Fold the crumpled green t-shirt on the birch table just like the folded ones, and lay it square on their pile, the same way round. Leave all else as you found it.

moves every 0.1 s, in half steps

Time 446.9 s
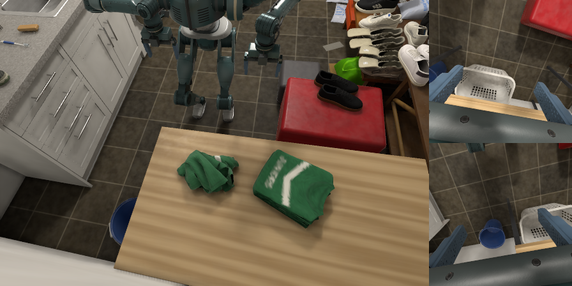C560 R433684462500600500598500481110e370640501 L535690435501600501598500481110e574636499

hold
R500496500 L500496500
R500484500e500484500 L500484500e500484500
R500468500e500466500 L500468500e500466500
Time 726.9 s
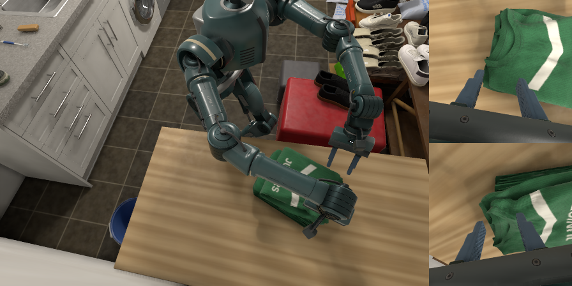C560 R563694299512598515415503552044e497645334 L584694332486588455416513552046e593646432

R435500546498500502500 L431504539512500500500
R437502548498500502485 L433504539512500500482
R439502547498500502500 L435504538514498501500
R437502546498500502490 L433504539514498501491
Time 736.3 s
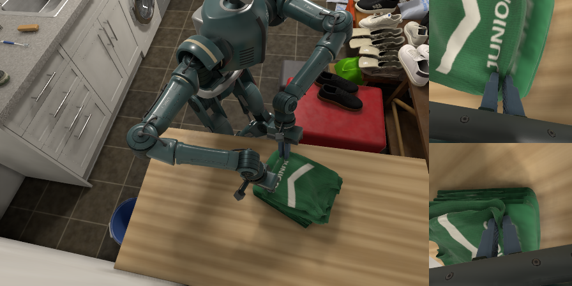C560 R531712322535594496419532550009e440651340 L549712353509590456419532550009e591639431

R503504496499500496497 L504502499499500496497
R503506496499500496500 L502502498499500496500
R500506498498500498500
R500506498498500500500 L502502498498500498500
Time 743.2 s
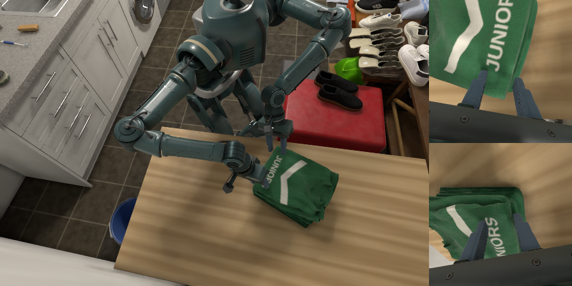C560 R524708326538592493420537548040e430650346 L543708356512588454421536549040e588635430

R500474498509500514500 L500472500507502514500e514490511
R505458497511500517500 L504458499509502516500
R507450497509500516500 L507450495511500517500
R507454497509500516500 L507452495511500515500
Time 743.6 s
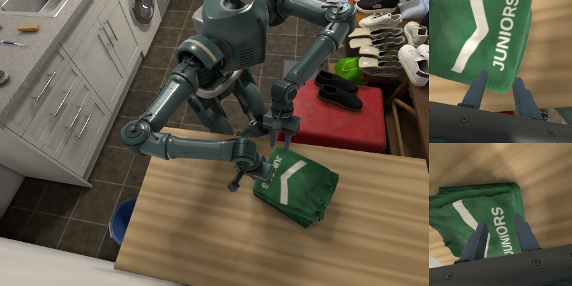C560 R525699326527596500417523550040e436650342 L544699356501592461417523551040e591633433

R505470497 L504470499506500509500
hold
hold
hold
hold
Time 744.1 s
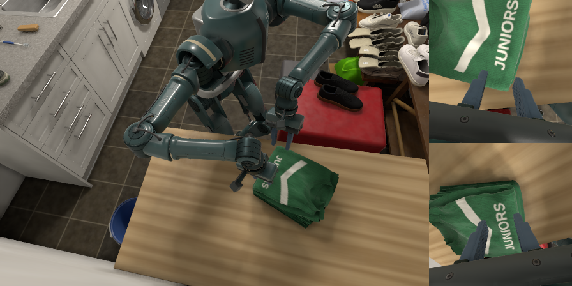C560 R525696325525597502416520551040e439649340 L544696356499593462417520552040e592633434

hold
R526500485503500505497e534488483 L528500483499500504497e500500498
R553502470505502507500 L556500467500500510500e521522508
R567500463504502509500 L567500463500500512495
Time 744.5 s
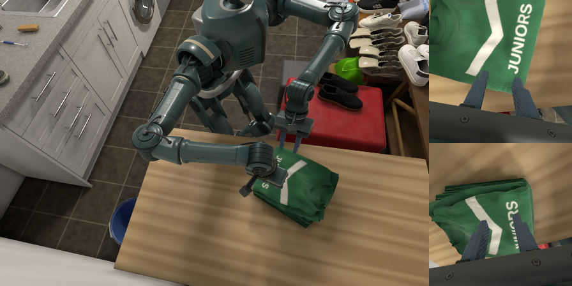C560 R531696322522597504416517552037e446647337 L550696352496593462416517552037e594634434

R564502466504500509495 L565502464500500512495
R563500464505500507500 L563500464500502512500
R563500464505500507500 L563502464500502512500
R563502464504500509500 L565502462500500510500
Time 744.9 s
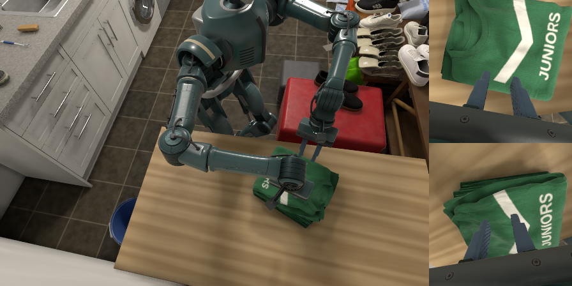C560 R547697313515599509415508552032e465645332 L566697343486592463415508552032e597642435

R558504467504502509500 L558502465500500510500
R542516476505502507500 L540518476500500508500
R523530486503500505497 L523536486503500507497
R515538489503500505500 L514542491503500505500
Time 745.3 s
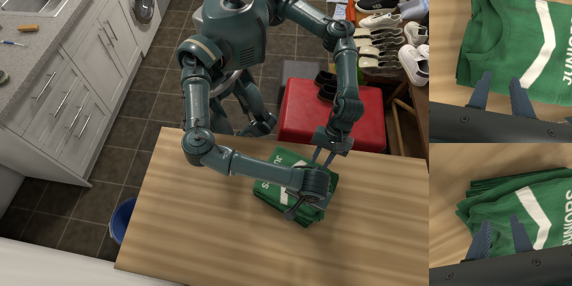C560 R555701308509599512415502553029e480646331 L574702338480591464415502553029e595648433

R512536490501500504500 L512540492503500505500
R509522496 L509526496
R502506498500500500500
hold
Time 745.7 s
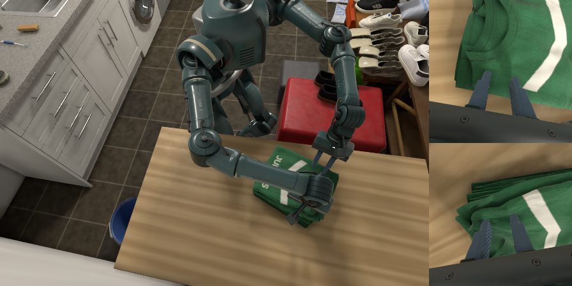C560 R556705307508599513415500553029e484648331 L575706337478591465415500553029e593652431

hold
R500508500 L502506498
R502516500 L502512498
R502520500 L500516500
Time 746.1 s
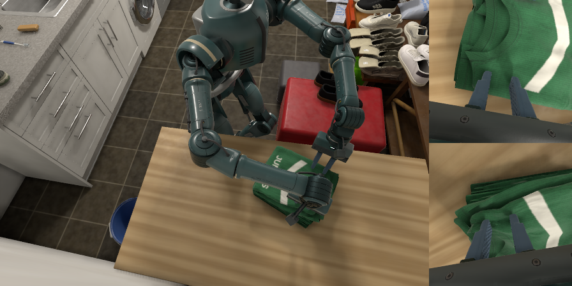C560 R556707307508599513415500553029e484648331 L575708337478591465415500553029e592652431

R500522500 L502516500
R500520500 L502514500
R500518500 L500514498
R500512500
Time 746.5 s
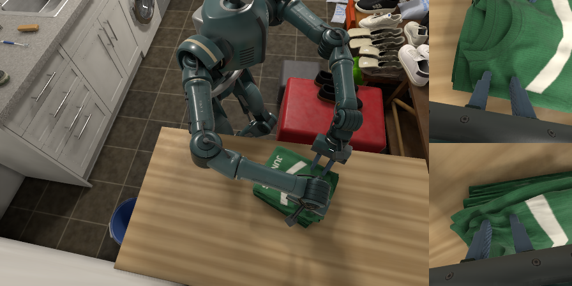C560 R556711307508599513415500553029e484650331 L575711337478591465415500553029e592654431

R500506498 L500504500
hold
R500502500
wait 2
R501502496 L502500498
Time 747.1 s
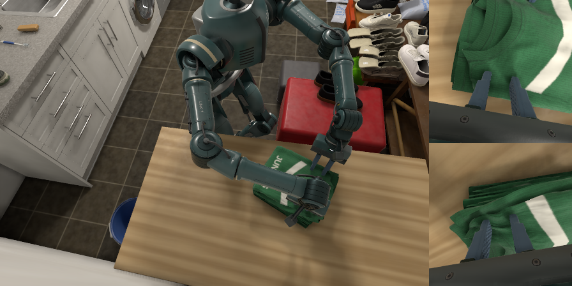C560 R556711307508599513415500553029e484650331 L575711337478591465415500553029e592654431

R503502495 L505500497
R504502493 L507502495
R504502491 L507502495
R506502491 L507502495500500498500
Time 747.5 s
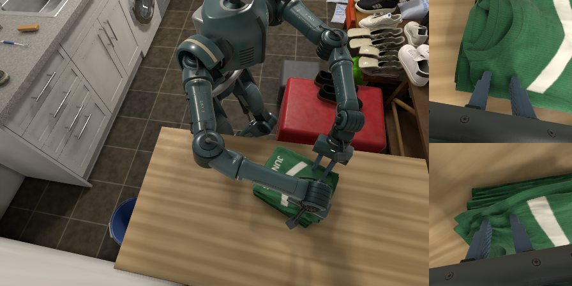C560 R557712306508599513415500553029e486651331 L577711336478591465415500553029e591655431

R506502491 L507502495
R506502491 L507502495
R504502491 L507502495
R504502491 L509502496
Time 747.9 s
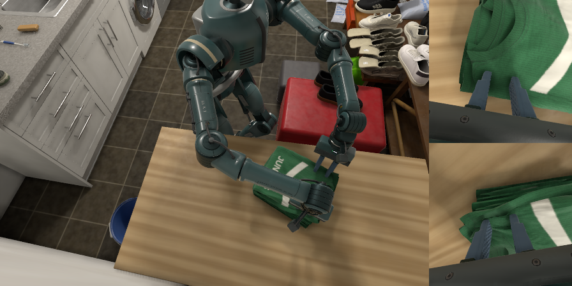C560 R558712304508599513415500553029e488651332 L578711336479591465415500553029e590655430

R506502491 L509500496
L507500495
R500502498
hold
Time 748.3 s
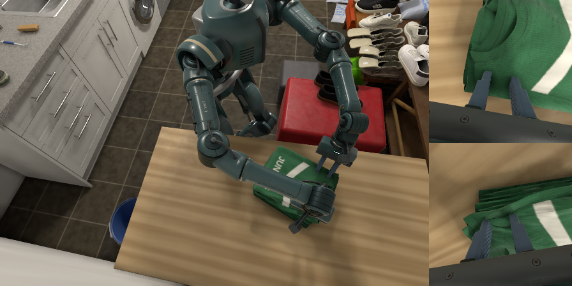C560 R558712303508599513415500553029e489651332 L579711335479591465415500553029e588655429

hold
hold
R500488498 L500488500
R500476498 L498476500
R500468500 L498472500
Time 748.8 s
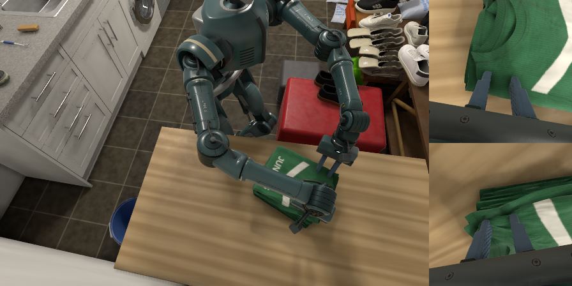C560 R558710303508599513415500553029e489650332 L579709335479592465415501553029e589653429

R500468500 L498472500500500502500
R500470500 L500470500
R500470500500498500511 L498470502500500500511
R493464503 L493464505
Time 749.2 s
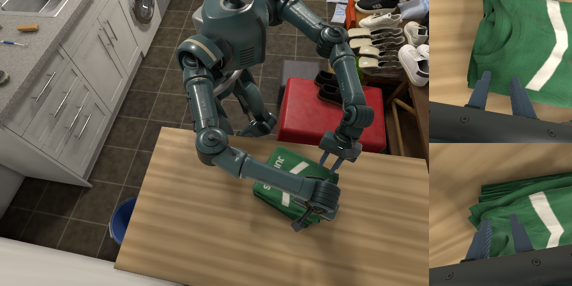C560 R558703303508599513415500553029e488647332 L579703335479591465415500552030e589650429

R488456508498500498519 L489458506498500498516
R486452509497500495500 L486454509499500496500
R486454507497500495511 L484454509499500496511
R486454507 L484454509496500497500
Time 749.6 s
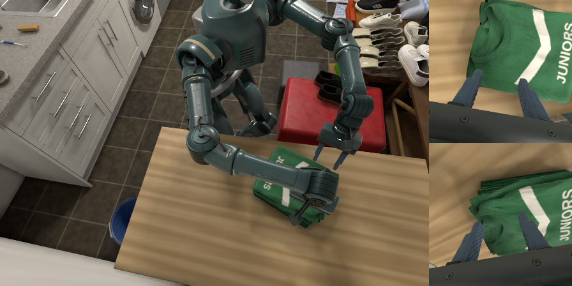C560 R556692304511599511415503552059e483643331 L576692337481592464415503552059e592644431

R488458508498500498500 L486458507496500497500
R493474505 L493474505
L498492502
hold
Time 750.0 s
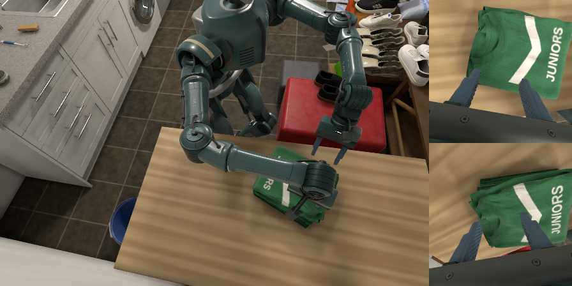C560 R554686305512599510415505552059e480641331 L574686338482591463415505552060e594640433

hold
R478476520498500498507 L492474529500500498507
R454450537499500496514 L484448556499500496513
R444436544497500495500 L482436570499500494500
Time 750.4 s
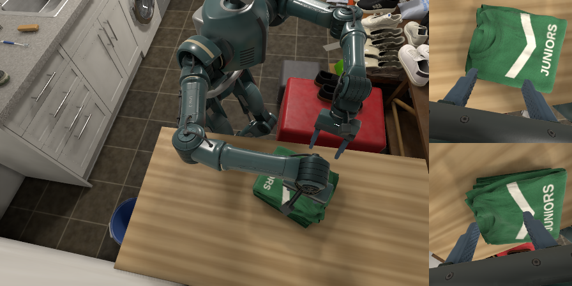C560 R549681309513599509415507552072e473640331 L573681344484591462415506552073e599636438

R446440544498500498508 L482438570501500496507
R448442542498500498500e441484510 L484440566501500496500
R446444542498500498500 L484444568499502496503
R440460545498502498500 L492458578501504496500
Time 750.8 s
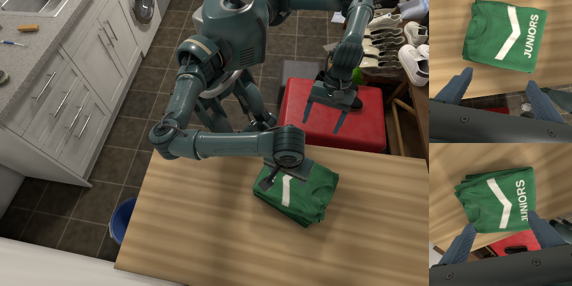C560 R539670318516598507415510552080e460637334 L569669357487592462415509552083e606626448

R436480544498504498505 L503476586503504495500
R434490544500506498500 L508482589501504494500
R431490545500506498500 L510484590501504496505
R431488545498504498500 L510484590503504496500
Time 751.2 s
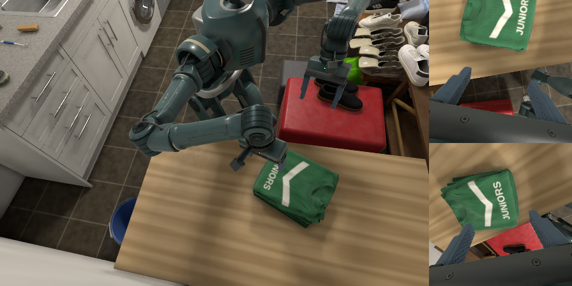C560 R523665329519598505418513555085e445640338 L570663378490592462417513555088e614622463

R432490543498504498505 L508484591503506496500e524484572
R432490543500504498500 L508484589503506496500
R437490540500504498500 L509486584503504496500
R462494525 L506492550
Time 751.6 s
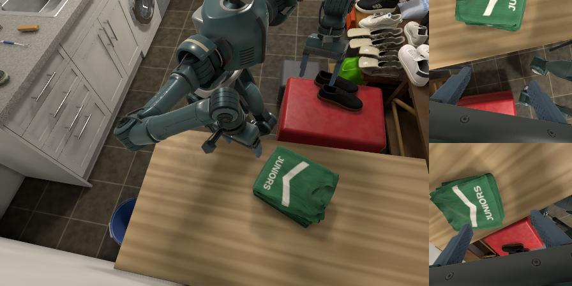C560 R508662338521598503420515558090e432645345 L572659398491593464420515558088e619620479

L501498516500502498503
L500500500
L500500498502500500500
hold
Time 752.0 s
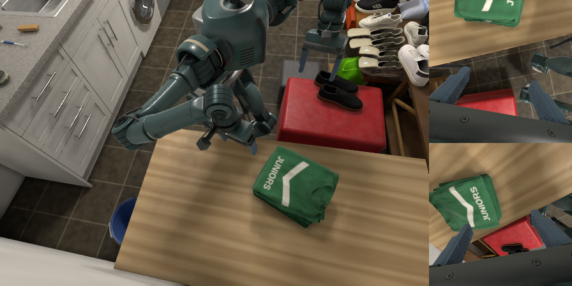C560 R507662340521598504420515558090e431646345 L572659400491593464420515558091e620620481

hold
hold
hold
hold
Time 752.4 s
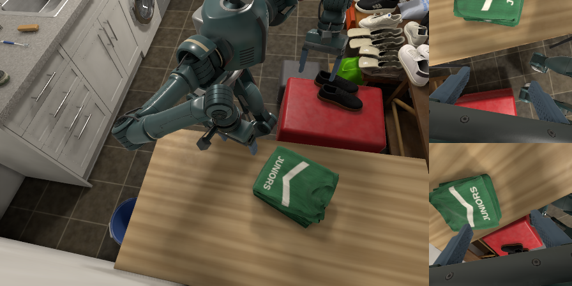C560 R507662340521598504420515558090e431646345 L572659400491593464420515558091e620620480

hold
hold
hold
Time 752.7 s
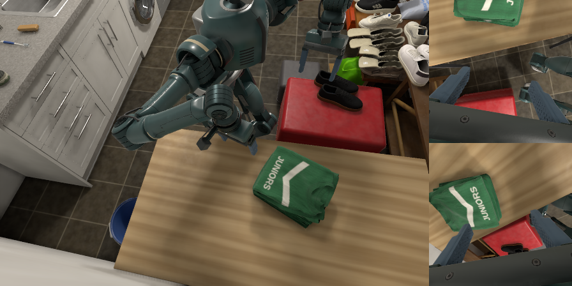C560 R507662340521598504420515558090e431646345 L572659400491593464420515558091e620620480

hold
hold
hold
hold
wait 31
done
